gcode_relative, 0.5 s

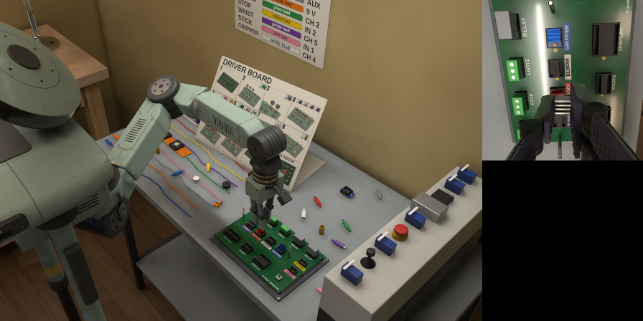R 556 -232 97, -1 1 -100, -100 6 1, 14. Base. Camera -54 -832 995, 51 58 -63, 74 -67 0

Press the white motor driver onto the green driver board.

G91 G1 X4.6 Y-24.7 Z-30.0 A0.1 B0.0 C1.8 S6.6
